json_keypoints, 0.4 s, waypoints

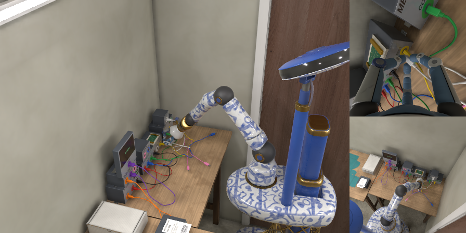R 620 -242 894, 66 -9 -75, -74 12 -66, 11, tips 0 -13 145, 13 6 145, -13 6 145. Base. Camera 140 1453 2189, 20 -82 -54, -98 -21 -4
{"arm": {"points": [541.5, -231.2, 983.6, 631.9, -244.3, 904.2, 608.6, -240.4, 883.4], "thumb": [0.0, -12.8, 144.7], "index": [13.1, 5.9, 145.3], "middle": [-12.9, 5.8, 144.8]}, "base": [0.0, 0.0, 0.000]}

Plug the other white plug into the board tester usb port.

{"arm": {"points": [544.4, -232.3, 982.7, 633.7, -245.4, 902.4, 613.0, -241.9, 883.7], "thumb": [0.0, -13.2, 145.0], "index": [9.5, 5.9, 144.3], "middle": [-9.8, 5.7, 143.5]}, "base": [0.2, -0.1, 0.000]}
